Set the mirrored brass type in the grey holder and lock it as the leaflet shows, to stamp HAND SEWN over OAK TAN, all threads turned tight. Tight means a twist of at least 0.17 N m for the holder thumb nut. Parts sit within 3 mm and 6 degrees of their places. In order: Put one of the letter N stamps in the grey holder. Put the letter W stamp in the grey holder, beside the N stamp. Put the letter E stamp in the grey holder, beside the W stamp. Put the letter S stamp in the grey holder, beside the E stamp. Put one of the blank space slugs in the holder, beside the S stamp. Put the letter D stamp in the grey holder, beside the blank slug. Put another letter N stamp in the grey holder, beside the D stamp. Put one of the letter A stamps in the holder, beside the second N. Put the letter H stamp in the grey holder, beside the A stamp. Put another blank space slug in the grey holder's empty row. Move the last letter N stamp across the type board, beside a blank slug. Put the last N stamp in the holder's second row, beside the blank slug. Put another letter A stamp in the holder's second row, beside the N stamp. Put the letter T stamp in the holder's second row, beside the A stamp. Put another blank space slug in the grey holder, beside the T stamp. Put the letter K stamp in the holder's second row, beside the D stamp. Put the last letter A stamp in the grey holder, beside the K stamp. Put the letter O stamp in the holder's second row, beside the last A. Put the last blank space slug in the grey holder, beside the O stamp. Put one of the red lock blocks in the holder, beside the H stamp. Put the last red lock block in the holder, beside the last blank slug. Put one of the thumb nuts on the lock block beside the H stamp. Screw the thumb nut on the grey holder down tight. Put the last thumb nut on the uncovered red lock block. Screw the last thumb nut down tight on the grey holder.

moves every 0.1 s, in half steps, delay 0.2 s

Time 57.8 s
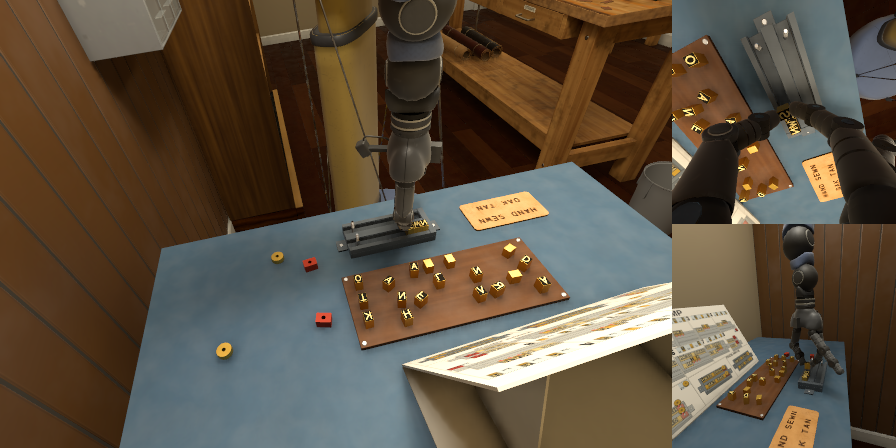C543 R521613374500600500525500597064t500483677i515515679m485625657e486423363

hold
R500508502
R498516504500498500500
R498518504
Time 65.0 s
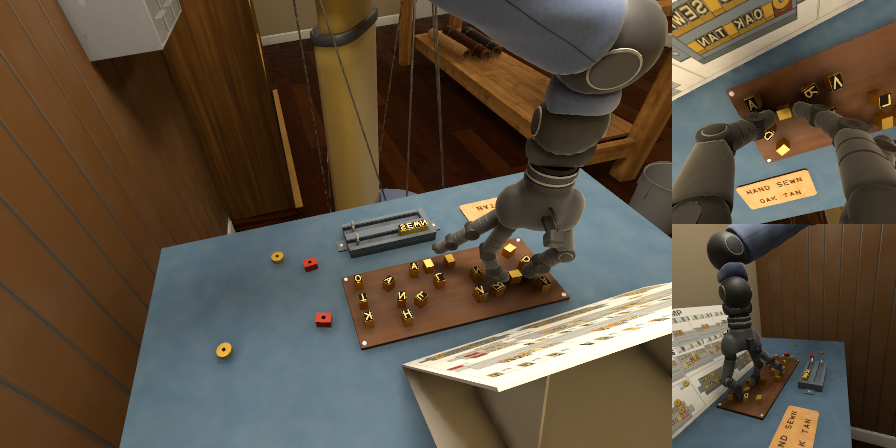C543 R563622347500600500402500522072t500479677i515520678m485625657e473477364

Rt500504499i500494498
Rt500505499i500492498
Rt500506498i500490496
Rt500506498i500489496
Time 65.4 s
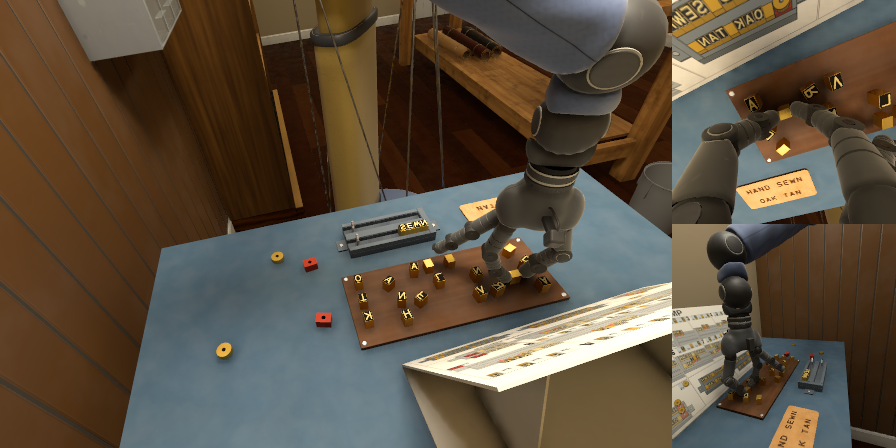C543 R563622347500600500402500522066t500483677i515517679m485625657e473477364

Rt500507497i500488494
Ri500487494
hold
hold
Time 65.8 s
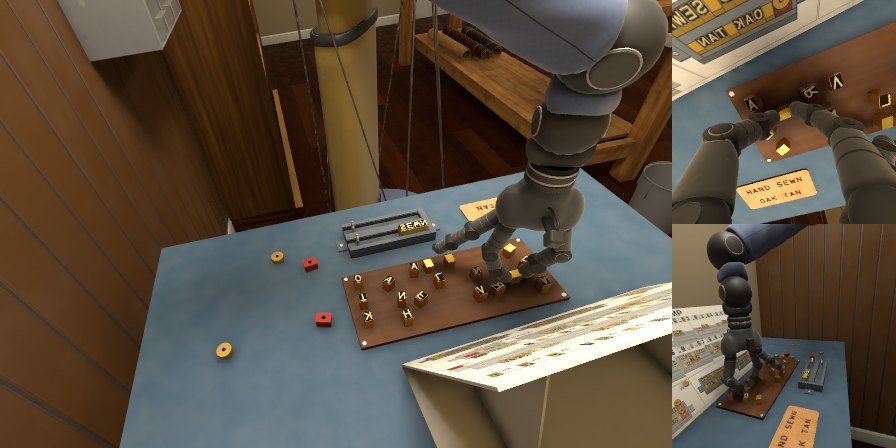C543 R563622347500600500402500522065t500483677i515516679m485625657e473477364

R498482502
R498468502
R498460502500502500500
R500460504e549400480
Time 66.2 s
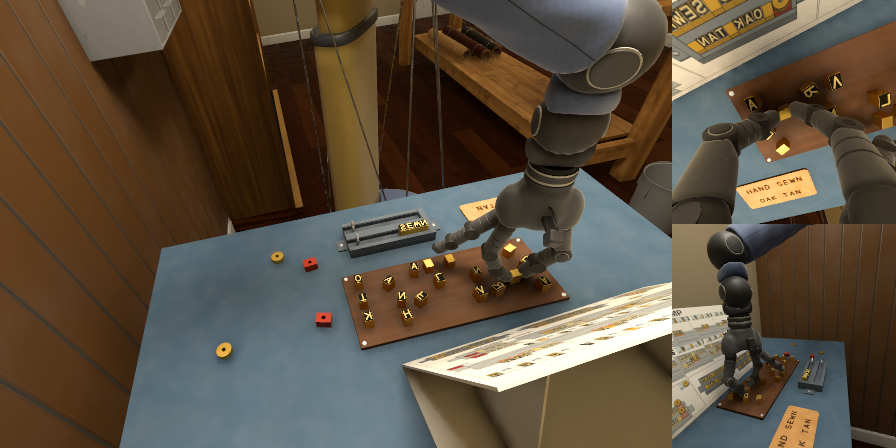C543 R563621347500600500402500522065t500483677i515515678m485625657e474475364

R499460506500502500500e544412487
R482464512500516500500e533412494
R459466525500538498500
R440470533500556498500
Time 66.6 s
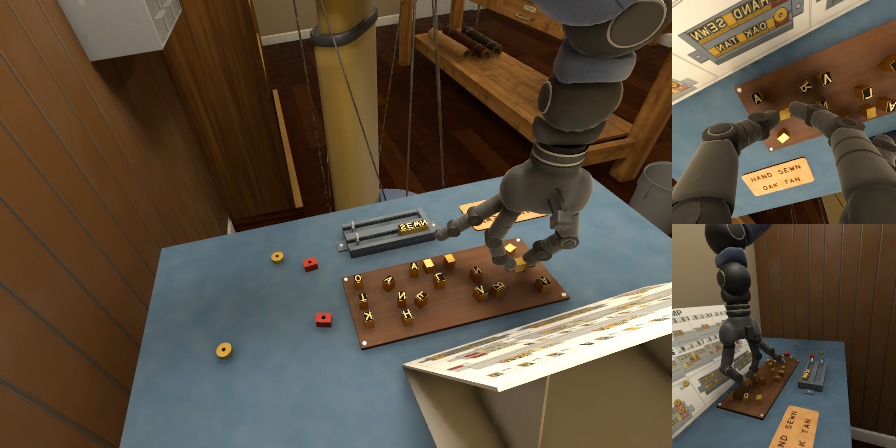C543 R563614347499600500403500523064t500483677i515515678m485625657e484453359

R424478543502572500500
R415490550502582500500
R413496552502584500500
R415496550500584500500
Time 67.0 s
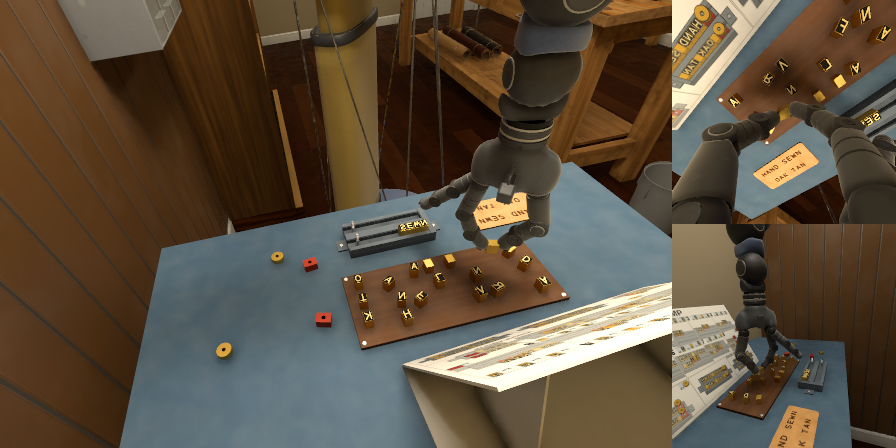C543 R551608354500600499420500560065t500483677i515515678m485625657e489432360

R413496550500584500500
R417498551502582500500
R424502547502576500500
R437508541502562500500
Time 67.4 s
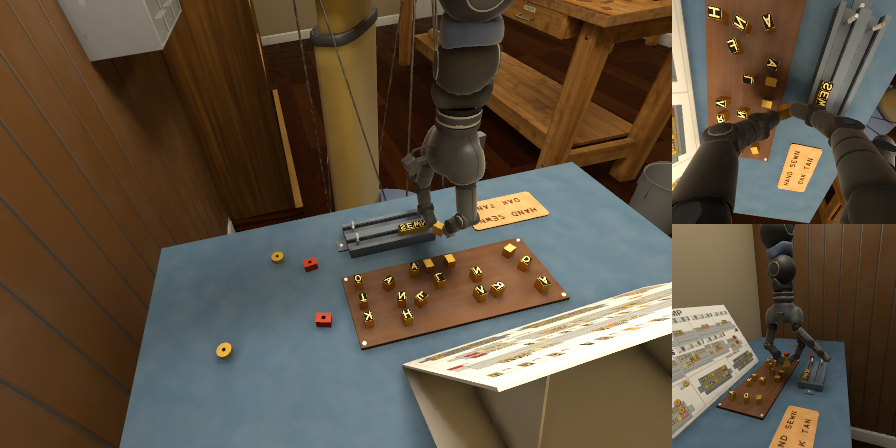C543 R533608364500600499471501596065t500483677i515515678m485625657e487422363

R452514529500548500500
R469518520500530500500
R485518510500512502500
R496514503500504502500
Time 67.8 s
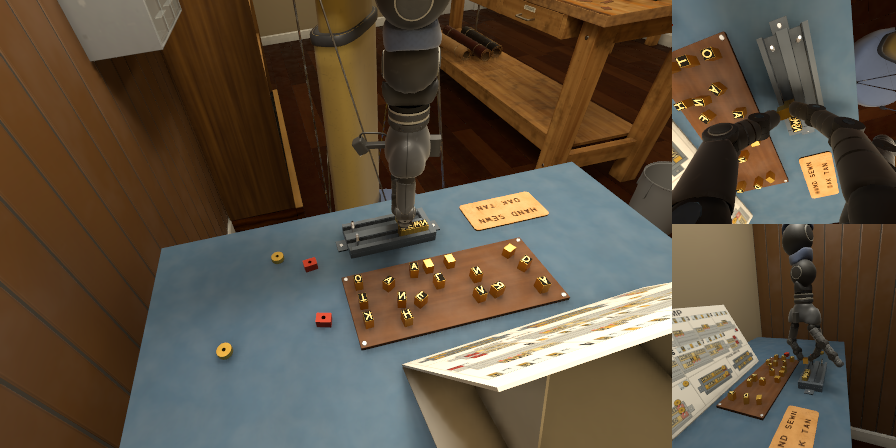C543 R519610373500600500520500598065t500483677i515515678m485625657e484420365

hold
hold
R500496504
hold
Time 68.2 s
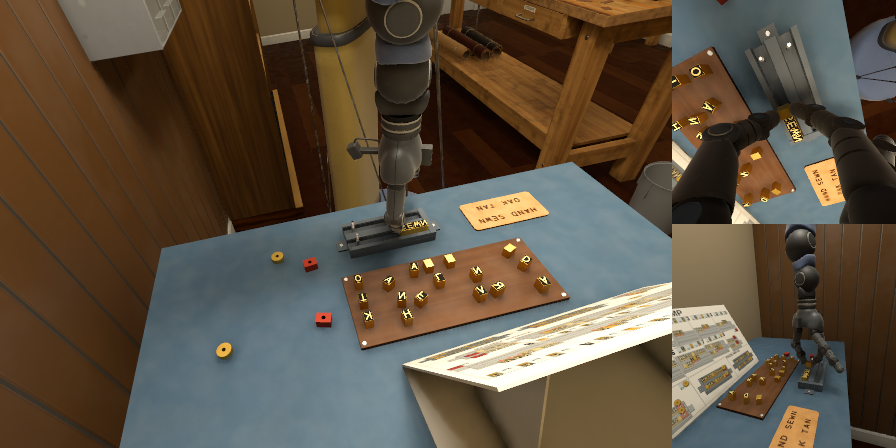C543 R517614374499600500526500597065t500483677i515515678m485625657e483423364

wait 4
R500498502
hold
R500498502
hold
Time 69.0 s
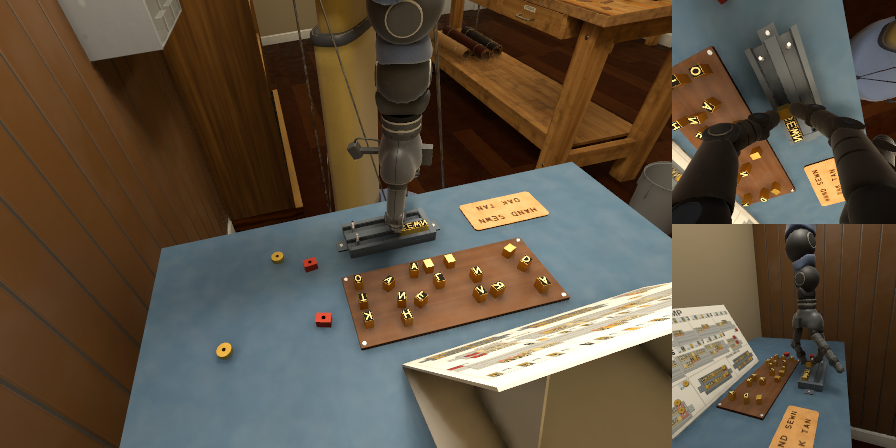C543 R517614374499600500526500597065t500483677i515515678m485625657e483423364

hold
R498504502500496498500
R498512500500494498500
R500516500500496500500
R500514502
R500508504
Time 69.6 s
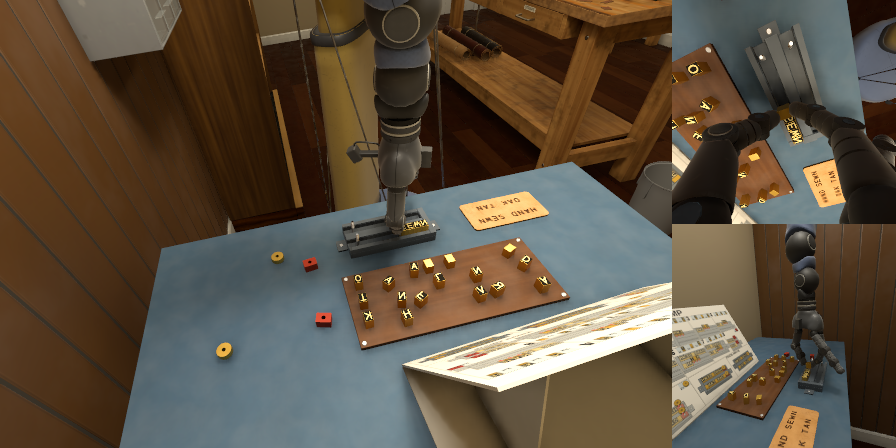C543 R517616373500600500523500597065t500483677i515515678m485625657e483425364

R500504504
R502502504
R502502504
R502502502
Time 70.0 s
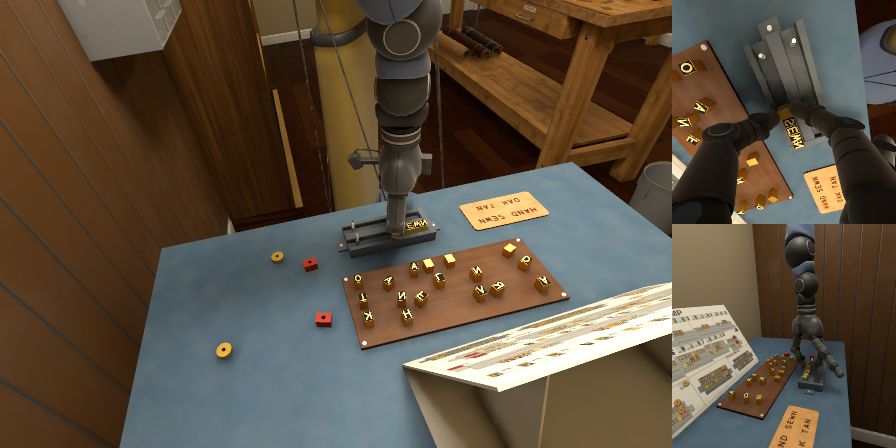C543 R517618373500600500523500597065t500483677i515515678m485625657e482428363

R502502502
hold
hold
hold
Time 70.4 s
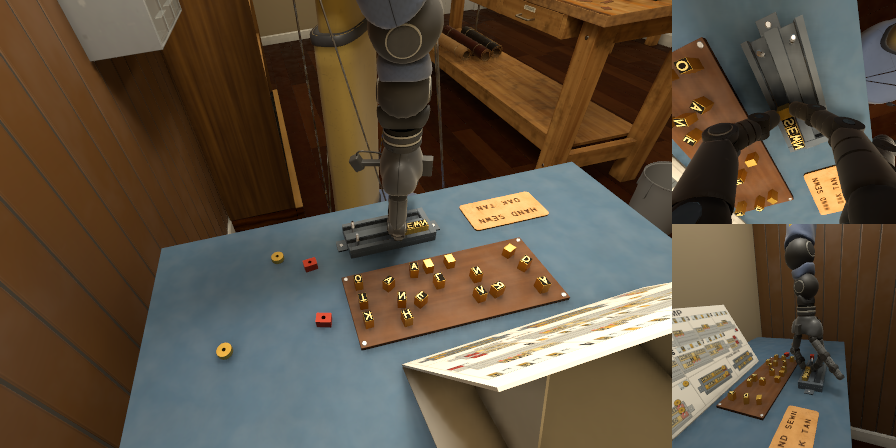C543 R518619374500600500523500597065t500483677i515515678m485625657e482429363

Rt500489500i500507500
Rt500485499i500511500
Rt500486498i500512500
Rt500495500i500506501
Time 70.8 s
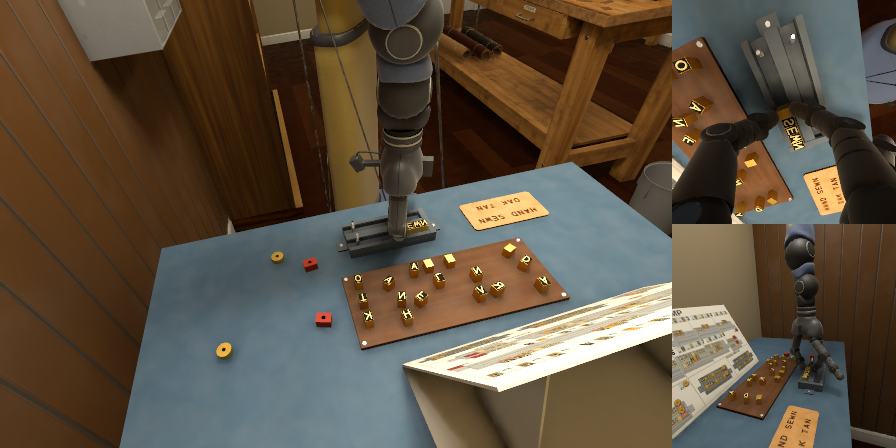C543 R518620374500600500523500597069t500479677i515517677m485625657e482430363

Rt500505500i500498500
Rt500508501i500495500
hold
Rt500504500
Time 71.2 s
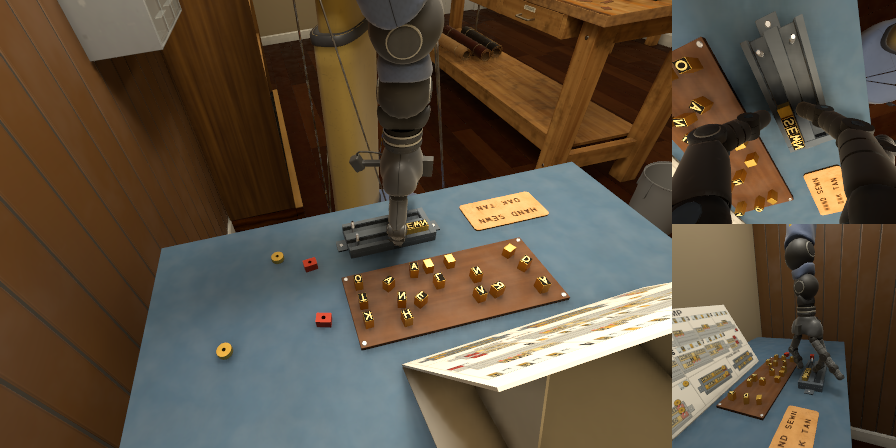C543 R518620374500600500523500597080t500473676i515524678m485625657e482430363

hold
Rt500501500
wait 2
R500484502
R502470502
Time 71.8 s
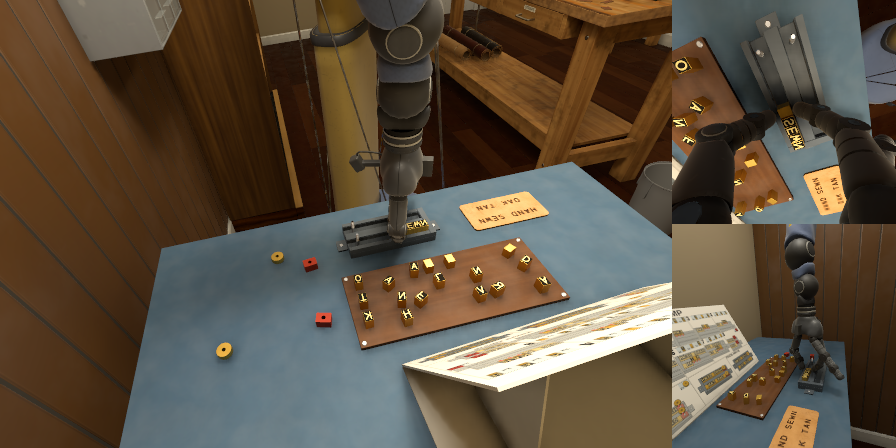C543 R518620374500600500523500597073t500478676i515521678m485625657e482430363

R512460497500506500500
R525458491500516500500
R547468479500528500500
R566482472500538500500e498518496
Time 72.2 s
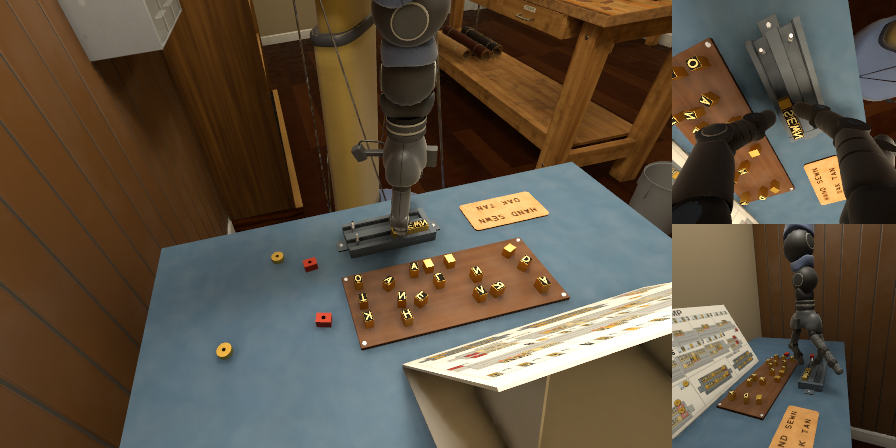C543 R520613373500600500526500597073t500478676i515521678m485625657e483425364

R579492465500544500500
R585496462500548500500
R587496460500550500500
R587496462500550502500
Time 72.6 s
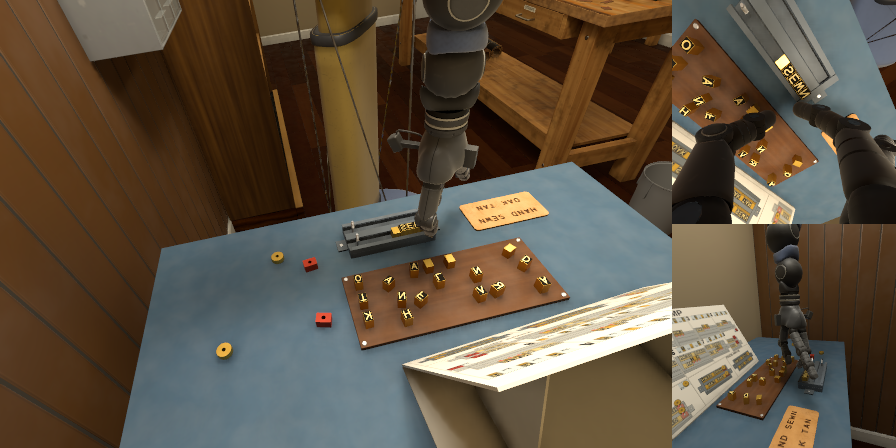C543 R535610366500600500553500585073t500478676i515521678m485625657e483426364

R589498462498550502500
R587500462498550500500
R581502465500546500500
R572504468500540500500
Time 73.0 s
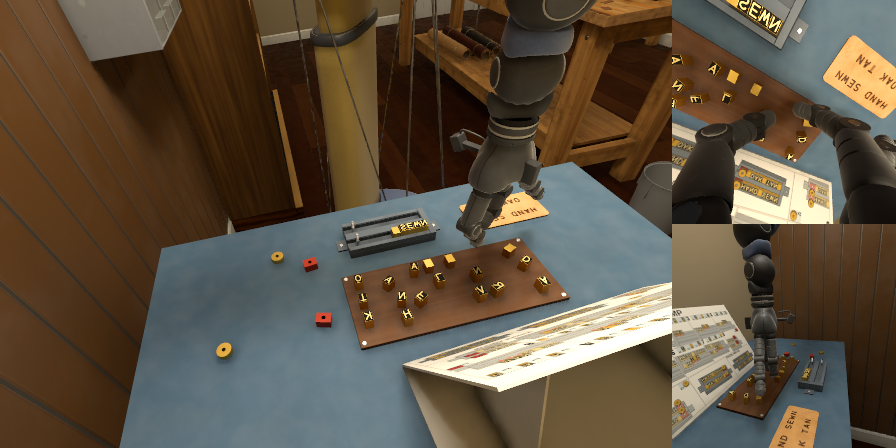C543 R554610357500600500581500559073t500478676i515521678m485625657e479442362

R555512478498530502500
R538520486498522502500
R519520494498512500500
R504514500
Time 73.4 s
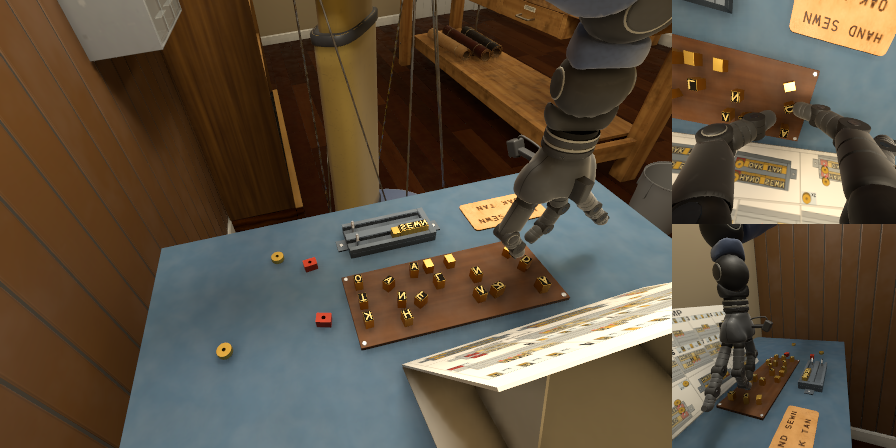C543 R568613350500600501594500534073t500478676i515521678m485625656e478464361

R498506502
hold
hold
hold
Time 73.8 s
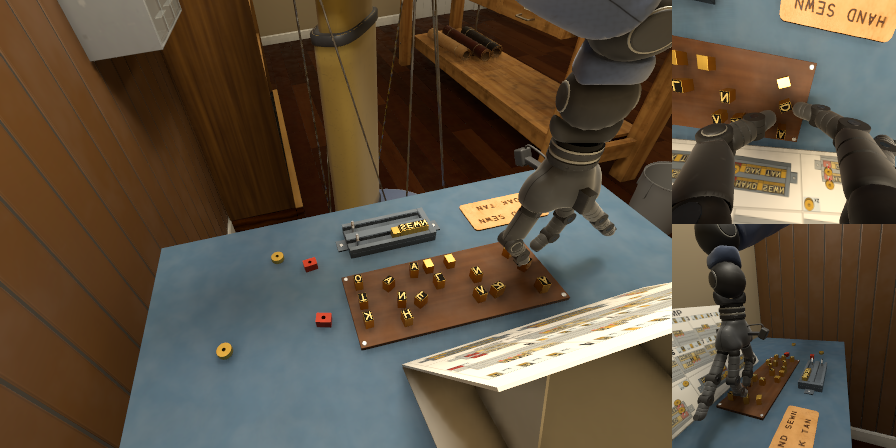C543 R569616349500600500595500531073t500478676i515521678m485625656e479471361

hold
R502504504
R501510506
R501516506
R500518504
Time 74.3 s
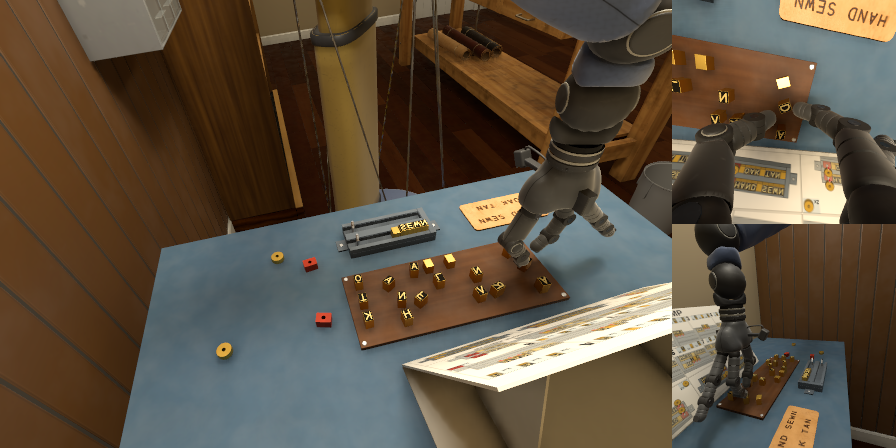C543 R570617349500600500595500531073t500478676i515521678m485625656e479472361

R500516504
R498508502
R498504502
hold
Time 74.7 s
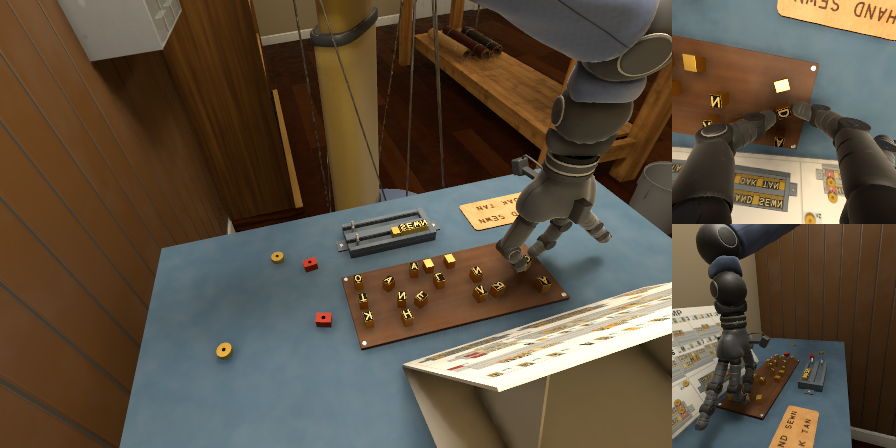C543 R570621350500600500595500531073t500478676i515521678m485625656e479476362

hold
hold
R500498502t500506500i500494500
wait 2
Rt500503500i500496500
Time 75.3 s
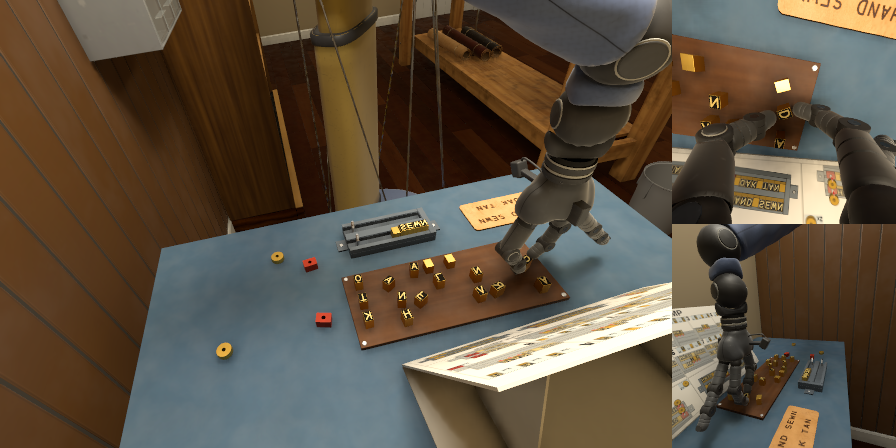C543 R570622350500600500595500531071t500479677i515520678m485625656e479477362

Rt500504500i500494500
Rt500506499i500492499
Rt500507498i500490498
Ri500489497
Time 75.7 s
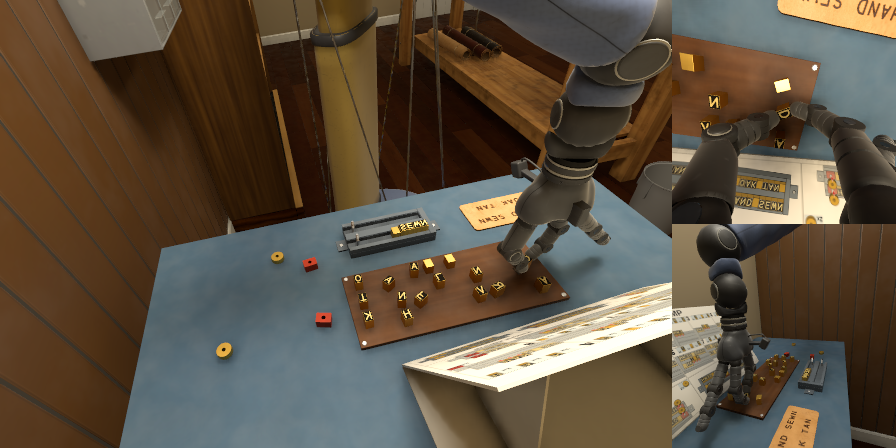C543 R570622350500600500595500531066t500483677i515517679m485625656e479477362

Rt500508497i500488495
Rt500508496i500488494
hold
hold
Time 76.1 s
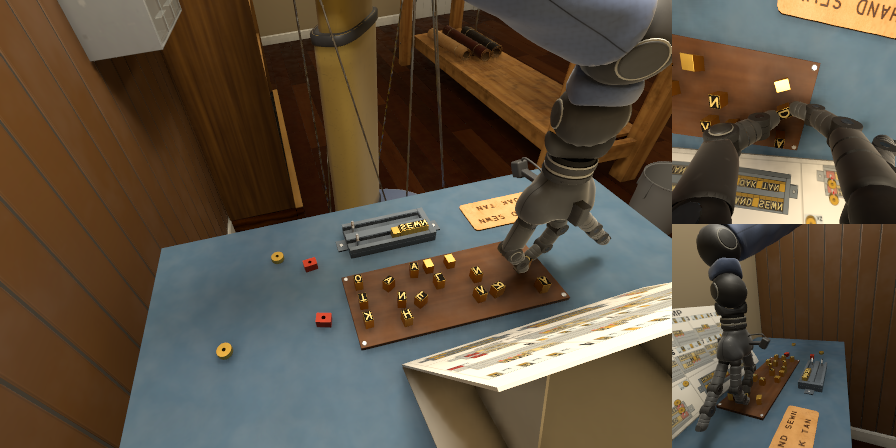C543 R570622350500600500595500531065t500483677i515516679m485625656e479477362

R500482504
R498464504
R496446503500498500500
R487438507500492500500
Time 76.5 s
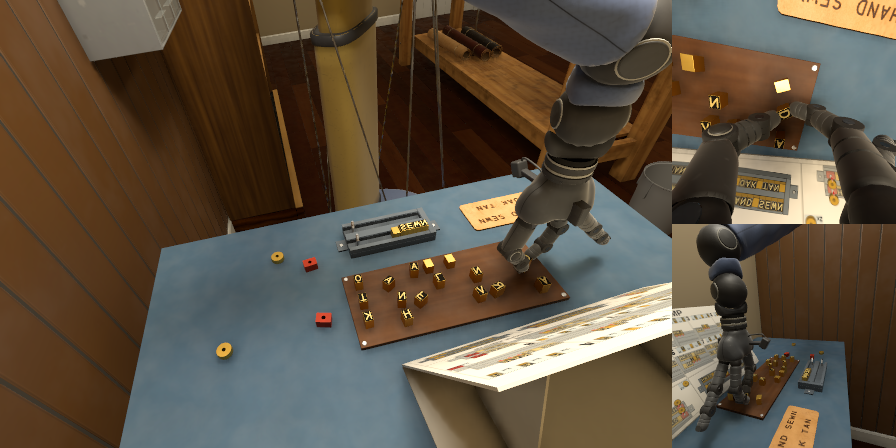C543 R570621350500600500595500531064t500484676i515516678m485625656e479476362

R462448518500480500500
R432464530500466500500
R409478537500456500500
R400488542502450500500
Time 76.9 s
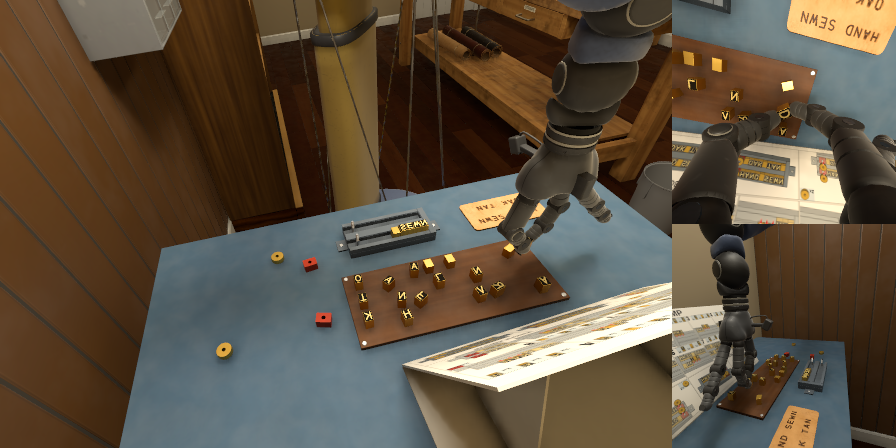C543 R566610351500600500593500538064t500484676i515516678m485625656e478460361

R398494542502448500500
R396496542502448498500
R396496542500448498500
R398498542500450500500
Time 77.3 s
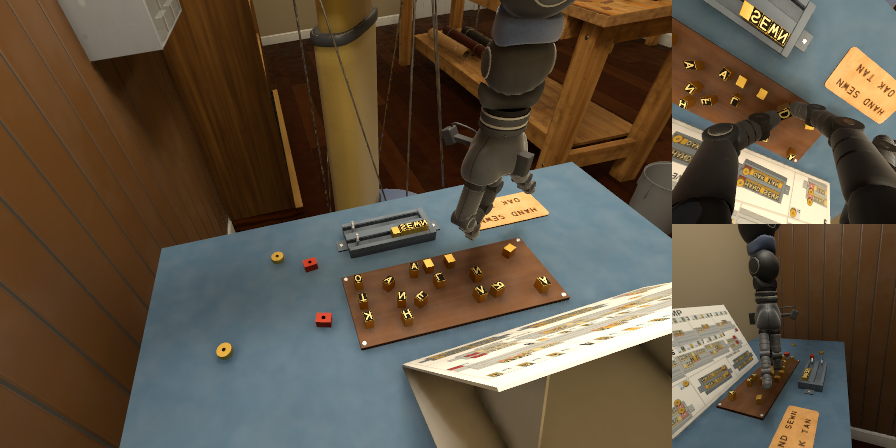C543 R546608360499600499573501568064t500484676i515516678m485625656e481434362

R404500541500454500500
R415504536502458500500
R434514526502468500500
R455520519500478500500
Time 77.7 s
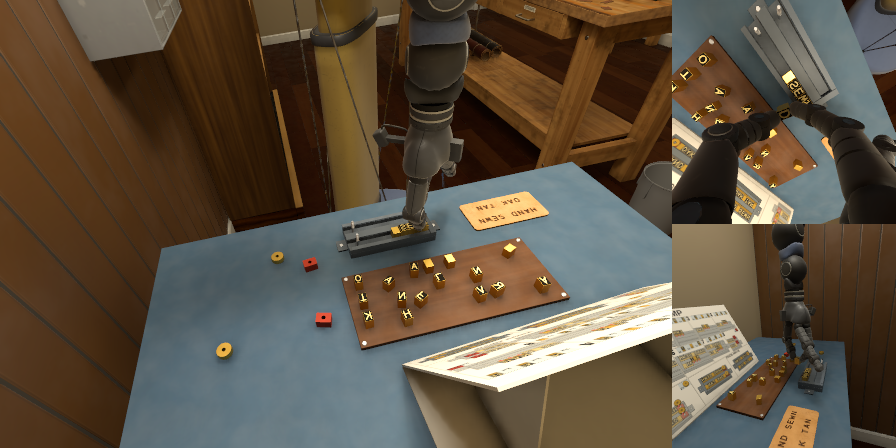C543 R524608369500600499543501590064t500484676i515516678m485625656e484419365

R478520512500488500500
R491516507
R498508504
hold
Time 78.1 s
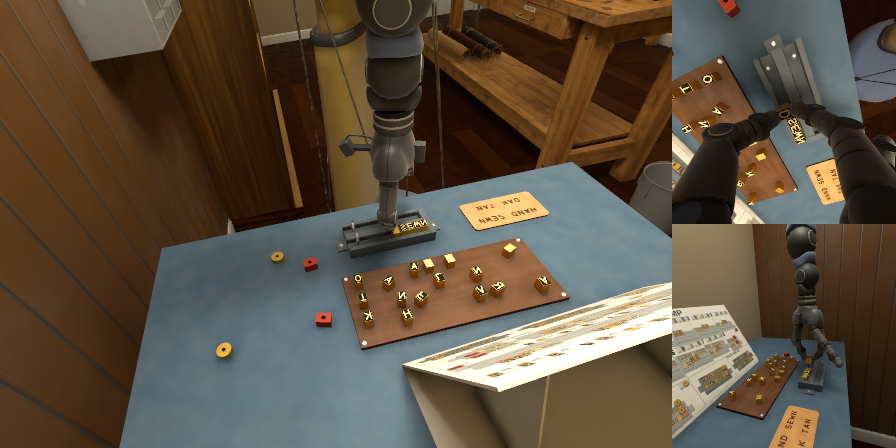C543 R514612373500600500525500597064t500484676i515516678m485625656e484420365

hold
hold
R500498502
hold
hold
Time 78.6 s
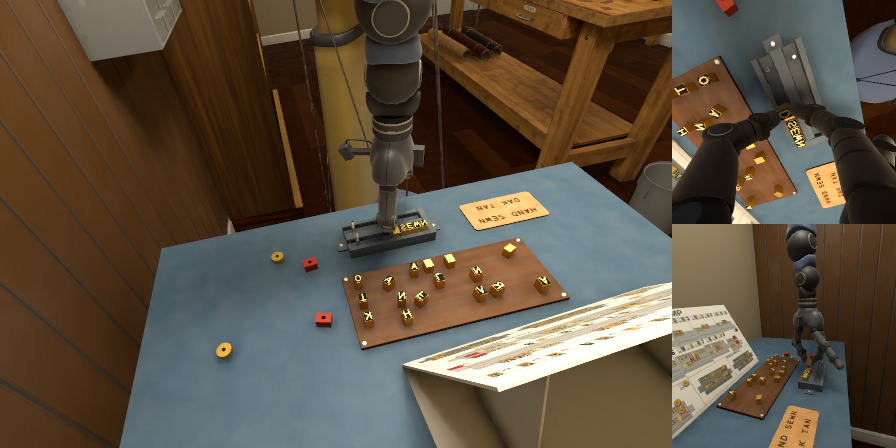C543 R514613373499600500525500597064t500484676i515516678m485625656e484421364

hold
R500508504500498500500
R502518504500494500500
R502518502
R500512502
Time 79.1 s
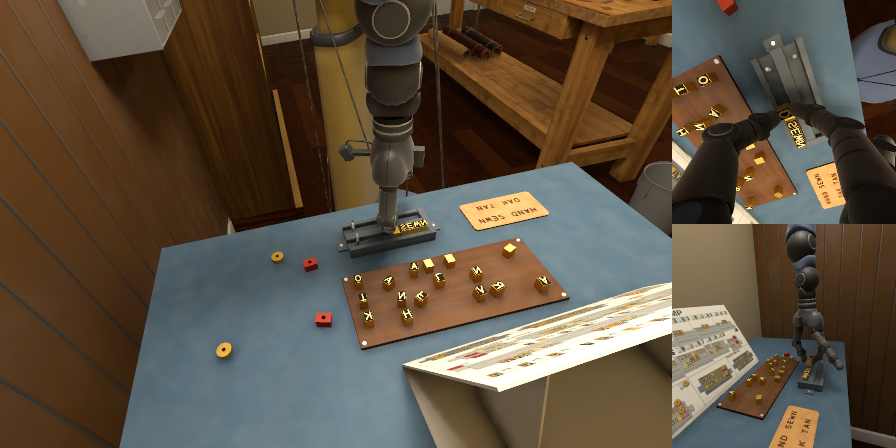C543 R514614373499600500525500597064t500484676i515516678m485625656e483423364

R500508504
R500504504
R502502502498500500500
R502502502
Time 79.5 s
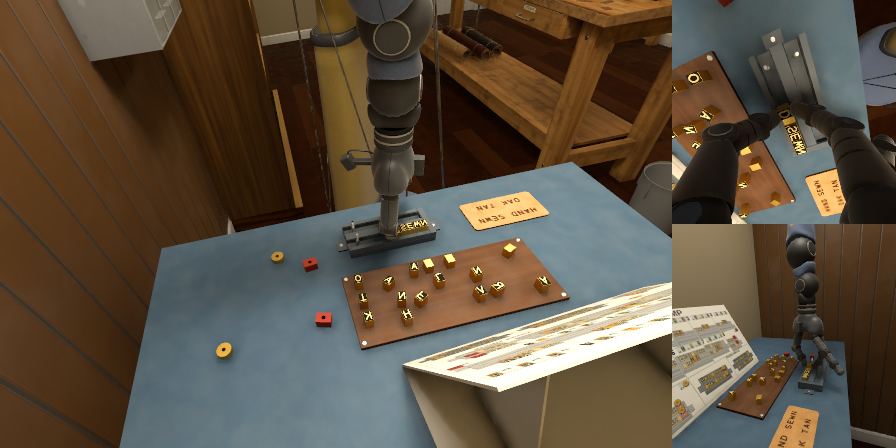C543 R514618373499600501523500597064t500484676i515516678m485625656e483427363

R502502502
R502500502
hold
hold
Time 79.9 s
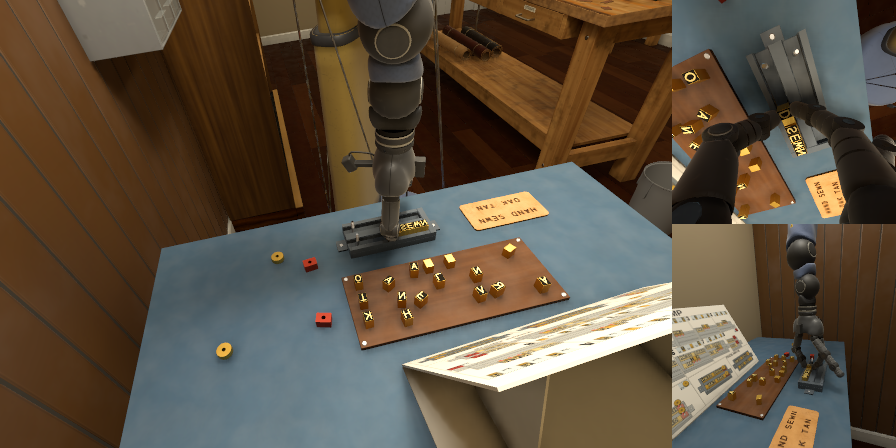C543 R515619373499600500523500597064t500484676i515516678m485625656e482428363

R500498502t500492500i500505500
Rt500487500i500509500
Rt500485499i500512500
Rt500492499i500508500
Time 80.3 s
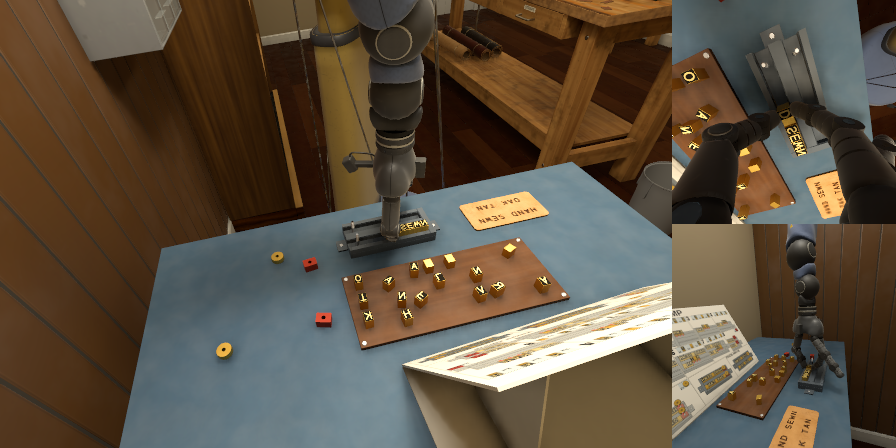C543 R515619373499600500523500597065t500483676i515516678m485625656e482428363

Rt500502500i500499500
Rt500507501i500495500
Rt500507501
hold
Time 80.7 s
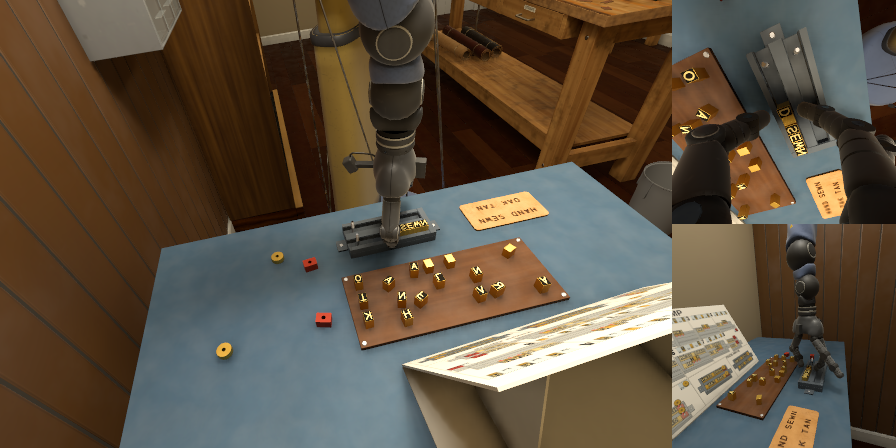C543 R515620373499600500523500597082t500471676i515526678m485625656e482429363

hold
Ri500499500
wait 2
R500484502
R502470502500502498500
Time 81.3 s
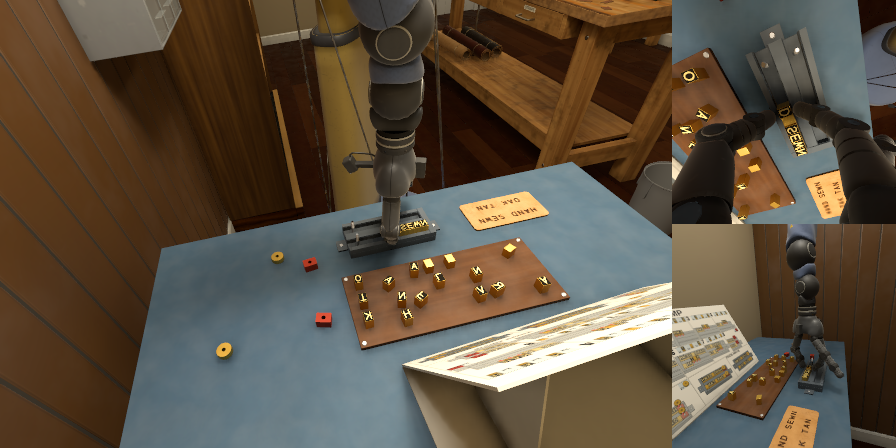C543 R515620373499600500523500597073t500478677i515521678m485625656e482429363

R509458495500512500500
R518458486500528500500
R536470472500550500500
R551482458500570500500
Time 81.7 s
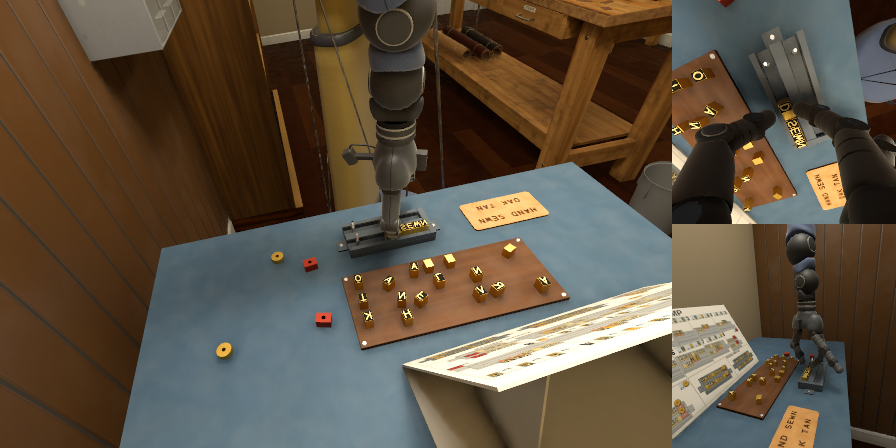C543 R516614372500600500527500596073t500478677i515521678m485625656e483423364

R561492449500584500500
R565496445500590500500
R565498445500592500500
R567498448500590500500
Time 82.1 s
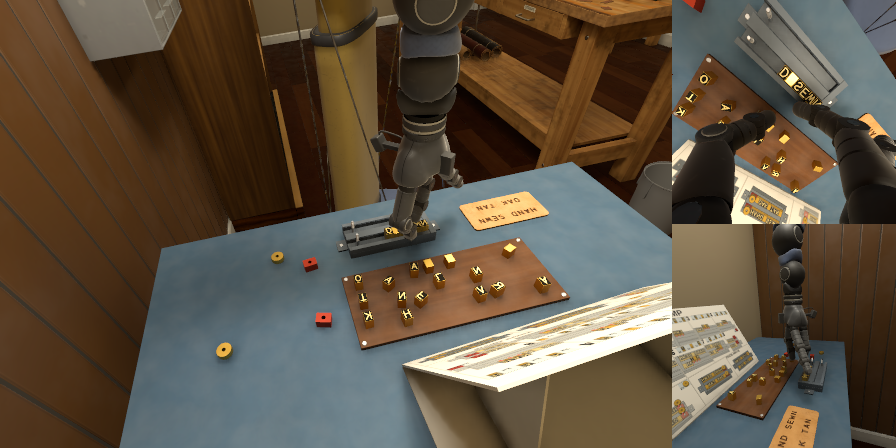C543 R526610363500600500569500572073t500478677i515521678m485625656e481423365

R562500451500584500500
R556504456500576500500
R540512467500558502500
R527520479498540502500
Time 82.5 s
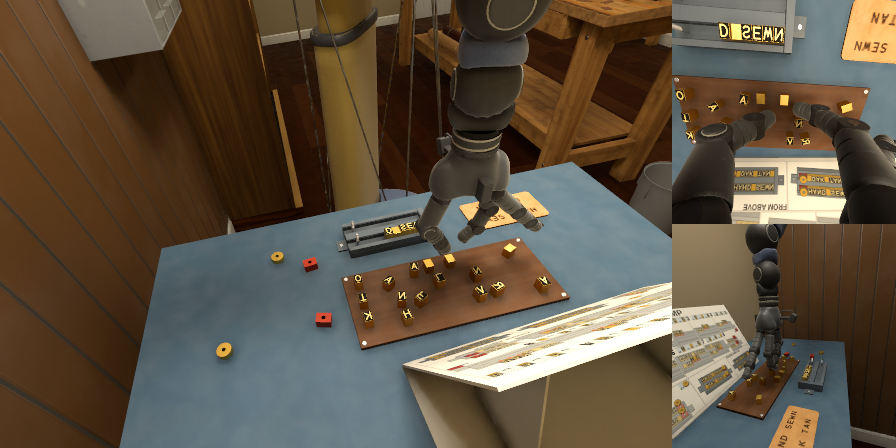C543 R540611351500600500599500513073t500478677i515521678m485625656e478434363

R513520491498522500500
R504514498
hold
R500500502
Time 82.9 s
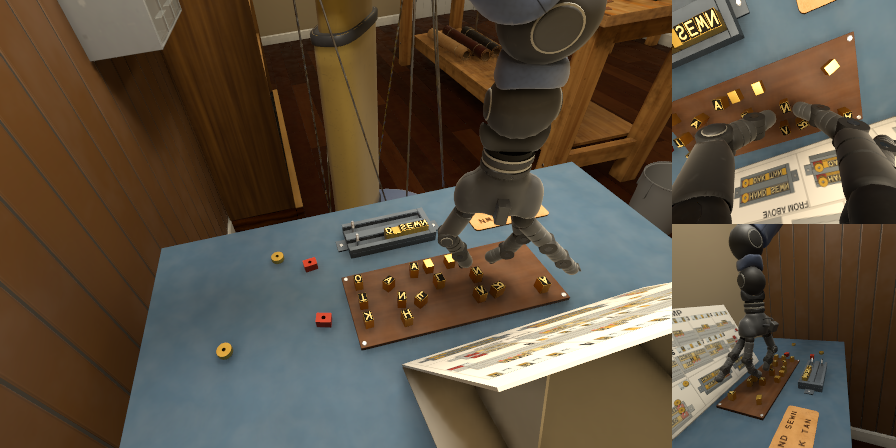C543 R547615346500600501598500480073t500478677i515521678m485625656e477446362

hold
hold
hold
R498504502
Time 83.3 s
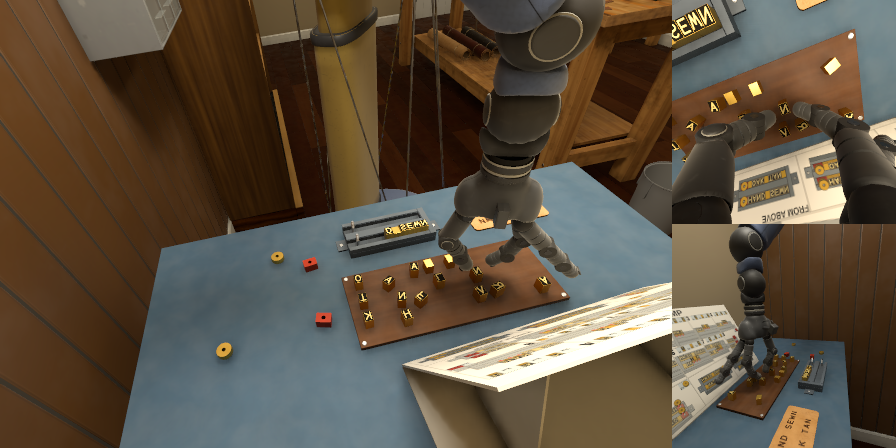C543 R547616345500600500598500480073t500478677i515521678m485625656e477447362

R498510502
R498516504
R500518504
R500516504
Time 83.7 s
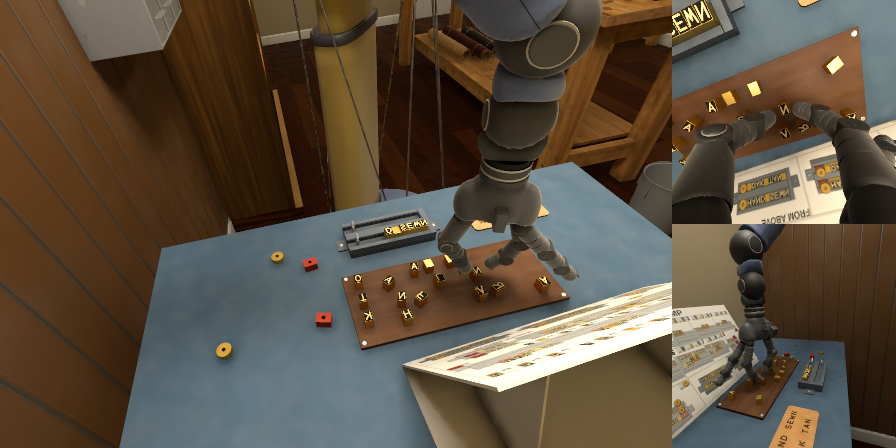C543 R547618345500600500598500480073t500478677i515521678m485625656e477448362

R500510502
hold
R498500502
hold
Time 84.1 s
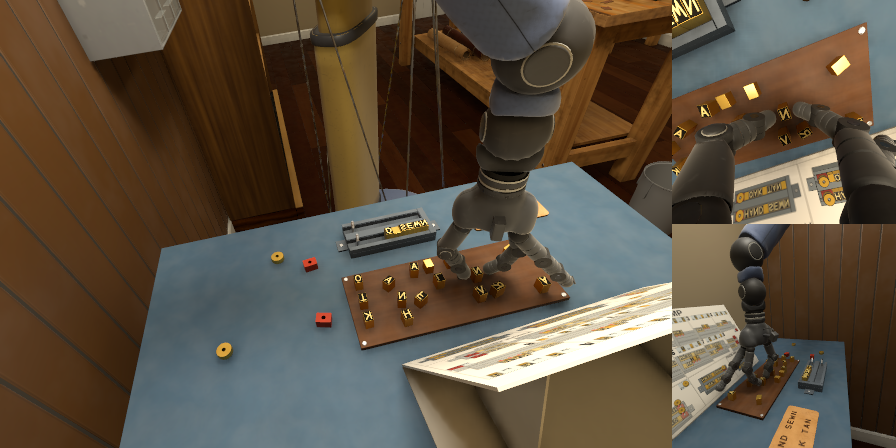C543 R547622345500600500598500480073t500478677i515521678m485625656e477452362

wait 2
Rt500508500i500492500
hold
Rt500507500
hold
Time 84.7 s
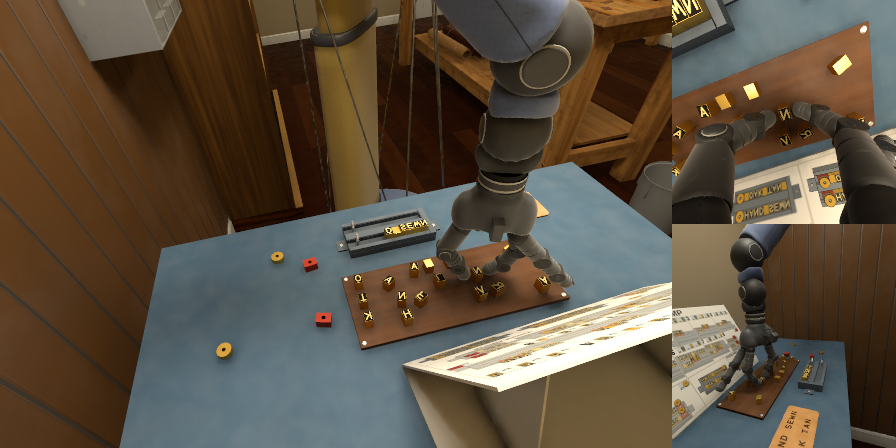C543 R547622345500600500598500480071t500479677i515519678m485625656e477452362

Rt500504500i500496499
Rt500505499i500494498
Rt500506498i500492497
Rt500506498i500490497
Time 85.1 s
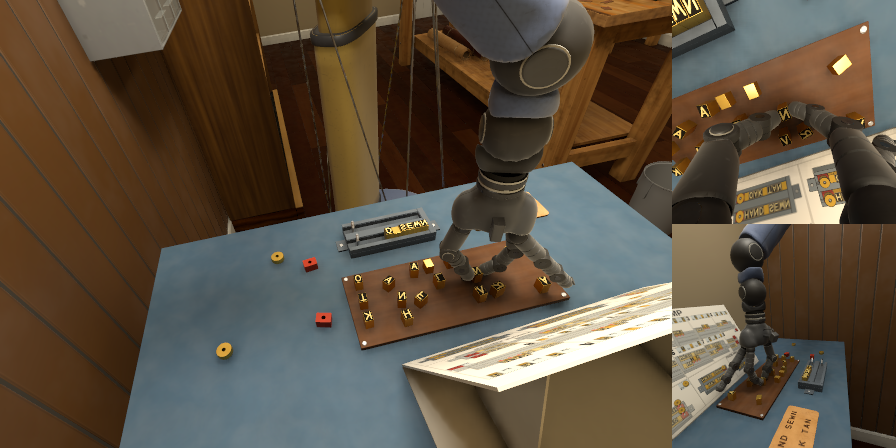C543 R547622345500600500598500480063t500485677i515515679m485625656e477452362

Rt500506497i500489496
Ri500487495
hold
hold
